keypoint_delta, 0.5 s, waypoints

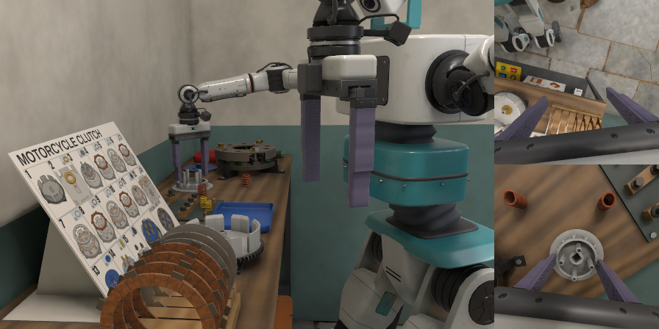R -187 330 1478, 1 100 0, -80 1 -60, 88. L 111 151 604, 0 100 0, 28 0 -96, 128. Base. Camera 1196, 0 20 98, 100 2 0

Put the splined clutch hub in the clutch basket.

R500500500478499483521499517 L500500500500500500500500500 B500500500
